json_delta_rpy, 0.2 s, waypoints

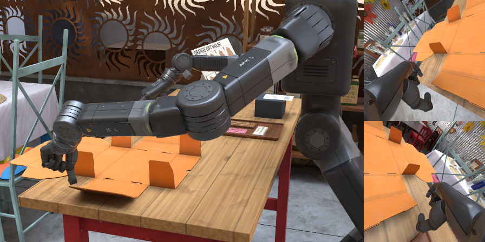R 558 -201 68, 7 6 -100, 77 64 9, 32, tips 16 15 108, 16 79 109, 7 43 74, -10 40 66, -21 39 60. L 564 382 68, 6 -6 -100, -76 65 -9, 32, tips 16 -14 108, 16 -79 109, 7 -44 74, -10 -40 66, -21 -40 59. Base. Camera -69 1402 574, 29 -91 -29, -95 -31 0

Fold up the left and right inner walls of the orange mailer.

{"right": {"position": {"x": -1.8, "y": -0.7, "z": 0.7}, "rotation": {"roll": -0.1, "pitch": -0.2, "yaw": -0.1}, "thumb": {"thumb_x": 0.6, "thumb_y": -0.4, "thumb_z": 0.1}, "index": {"index_x": 0.0, "index_y": 0.1, "index_z": 0.0}, "middle": {"middle_x": 0.0, "middle_y": 0.1, "middle_z": -0.5}, "ring": {"ring_x": -0.1, "ring_y": 0.0, "ring_z": 0.0}, "little": {"little_x": -0.2, "little_y": 0.5, "little_z": -0.4}}, "left": {"position": {"x": -2.3, "y": -0.2, "z": 1.0}, "rotation": {"roll": 0.3, "pitch": -0.1, "yaw": 0.1}, "grip": 0.34, "thumb": {"thumb_x": 0.2, "thumb_y": 0.0, "thumb_z": -0.3}, "index": {"index_x": -0.5, "index_y": 0.2, "index_z": -0.3}, "middle": {"middle_x": 0.0, "middle_y": 0.0, "middle_z": 0.1}, "ring": {"ring_x": 0.0, "ring_y": 0.1, "ring_z": 0.0}, "little": {"little_x": 0.2, "little_y": 0.0, "little_z": 0.0}}, "base": {"forward": 0.0, "left": -0.2, "turn_left": 0.0}}
